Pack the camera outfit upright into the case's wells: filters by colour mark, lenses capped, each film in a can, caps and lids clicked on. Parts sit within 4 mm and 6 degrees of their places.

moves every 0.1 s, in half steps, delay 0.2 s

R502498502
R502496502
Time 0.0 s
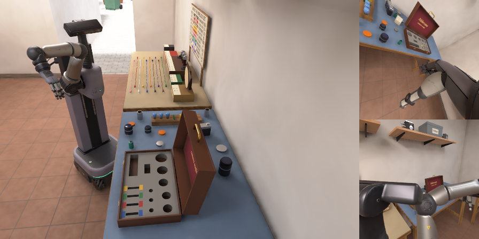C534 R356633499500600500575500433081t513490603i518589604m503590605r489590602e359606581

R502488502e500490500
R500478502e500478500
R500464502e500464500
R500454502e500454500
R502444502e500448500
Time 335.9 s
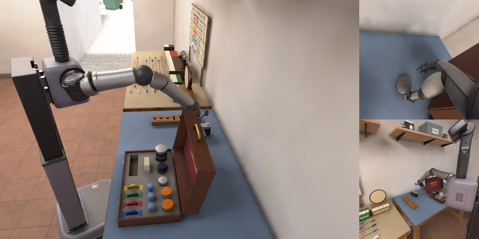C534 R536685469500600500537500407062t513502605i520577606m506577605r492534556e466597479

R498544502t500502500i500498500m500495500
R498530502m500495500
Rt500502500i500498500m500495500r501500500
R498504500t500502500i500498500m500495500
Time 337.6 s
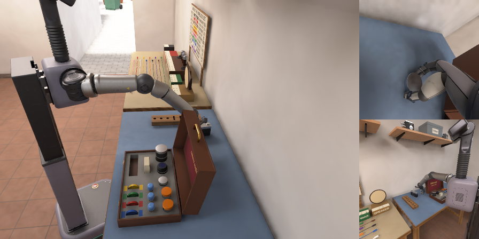C534 R536697469500600500537500407050t513504604i520567606m506566605r492534556e467607480

Ri500496500
Ri500495500
R498492502i500495500
R498484502t500503500i500499500m500498500
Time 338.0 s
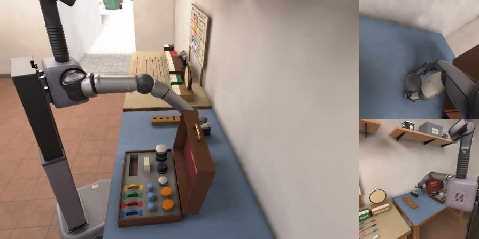C534 R536697469500600500537500407047t513504605i520562605m505566605r492534556e467607480

R498472500t500511500i500497499m500495499r500500498
R498462500t501518499i499494499m500492498
R506442503t501517499i499492498m500493498r500500497
R517418508t501517498i499488498m499492498
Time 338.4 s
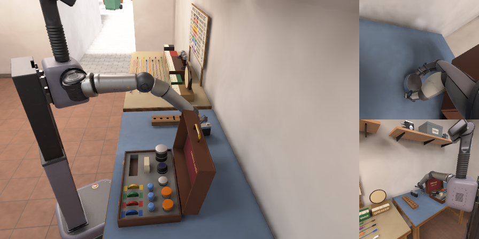C534 R536694469500600500537500407043t512506605i520561605m505563605r492534555e467605479

R521396521t501517498m499491498r500500498e495452505
R517388537498502500500i499488497r500500498
R486404557496506499500t502518498m500493498r500500498
R450432574494510497500
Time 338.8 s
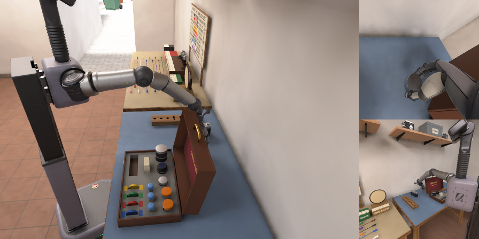C534 R539680471500600500537500407041t512507605i520560606m505561605r492534552e466598478

R414458571496514499500t502519498i499490498r500500498
R391470558498516502500
R380474537502518502500e457414523
R374474520503518504500r500501498
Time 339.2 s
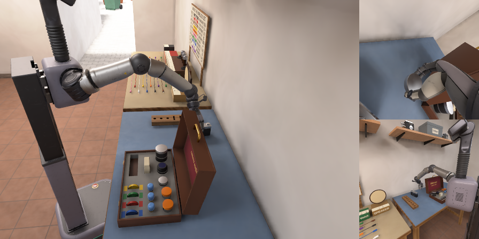C534 R530669483501600497531497405041t513507605i520560605m505561605r492534550e462586484

R373472499505518505500
R373470483505516505500
R378472460507512505500e446420467
R389476439509508505500i498489497r499501499e445426454
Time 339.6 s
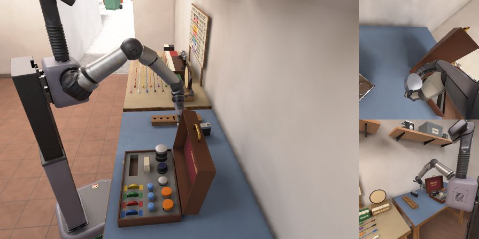C534 R509664486499600499521500402041t513507605i520560606m505561605r492535547e454571487

R409484413511504506500e451438441
R429490396512498504500e461450430
R453500381510492503500e471466426
R472506377508486501500
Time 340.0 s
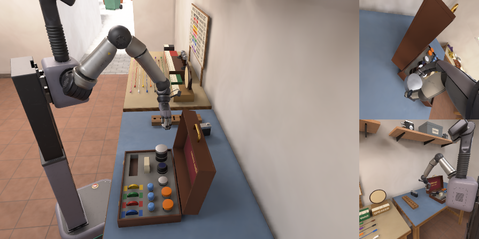C534 R491661474497600505517506402041t513507605i520560605m505561605r491536547e445558480

R486514373508484501500
R498518375508482501500
R506526376508482501500
R512532379506482499500
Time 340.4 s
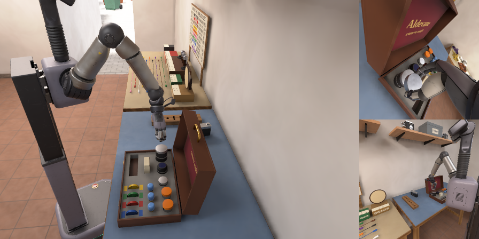C534 R487662453496599511525511404041t513507605i520560605m505561605r491536546e441553467

R513542399504484499500e524532453
R514548425502488498500e534538474
R509540459
R504522482500496500500
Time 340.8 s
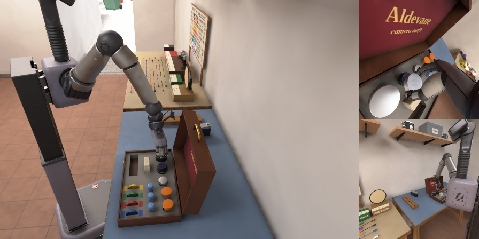C534 R489668433494599515535516408041t513507605i520560605m505561605r491536546e442557454

hold
hold
hold
hold
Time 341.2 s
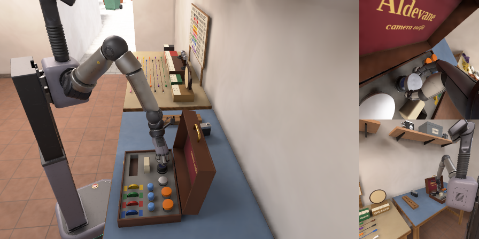C534 R490673429494599515537516409041t513507605i520560605m505561605r491536546e446561452

R500498502
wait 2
R502524500496500501500
R506548497492500503500
R506552497
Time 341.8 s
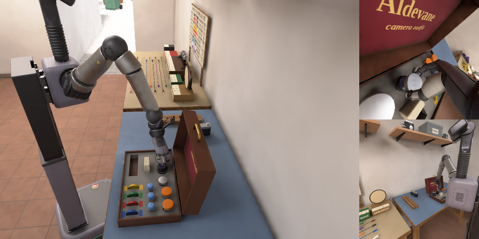C534 R490673429494599515537516408041t513507605i520560605m505561605r491536546e446561452

R504536501
R499514506
R495504509498500498500
R495500509489500494500t500519498r500501500
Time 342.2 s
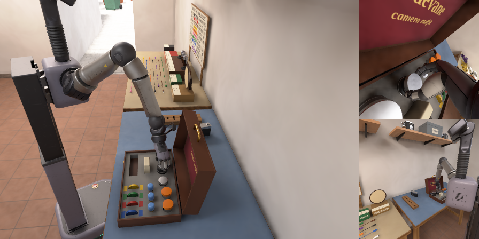C534 R492681428492599511537513408041t513507605i520560605m505561605r491536546e452567455

R495504507479500491500e524518582
R497506506475500491500e523522586
R497506506479500493500
hold
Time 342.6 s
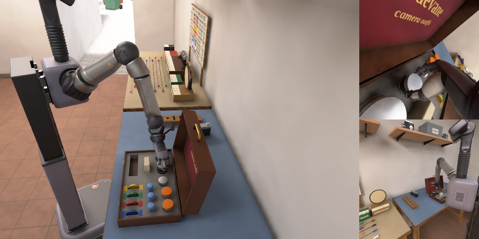C534 R491681429496600504537505407041t512507605i520560605m505561605r491537546e455568463

R498500500494500497500
hold
hold
hold
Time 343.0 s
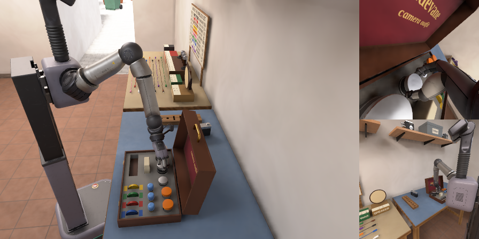C534 R491682429498600496537497407041t511507605i520560605m505561605r491537546e457571470

Rt502514499i499492498m500495499
Rt501505500i500497500m500498500
Rt500499500i500501500m500501500
Rt500498500i500502500m500502500
R500498502t500497500i500503500m500503500
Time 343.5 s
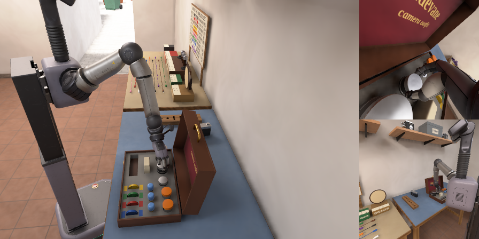C534 R491682429499600496537497407042t512506605i520560605m505561605r491537546e457571471

Rt500497500i500504500m500504500
hold
Rt500501500i500508500m500506500r500499503
R498496502t501504500r500499504
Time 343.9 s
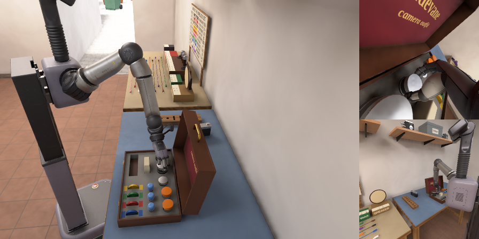C534 R491682429499600496537497407049t512503605i520563606m505565605r491537546e457571471

R495484505t501505500r500499504
R491474509i500495500m500495500r501498507
R491472509t500511500i500489500m500488500
Rt500512500i500489500m500488500
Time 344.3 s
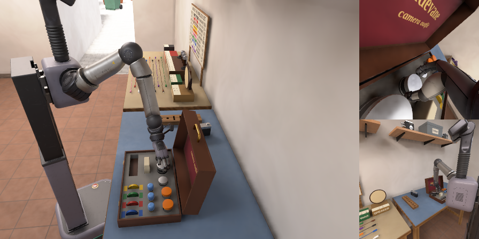C534 R491681429498600496537497407053t512505604i520571606m505570605r491535550e456571471

R498492502t500512500i500494500m500495500r500500501
Rt500510500i500494500m500495500
Rt501503499i500495499m500496499r500500499
Rt500501500i500497500m500497500r499500500
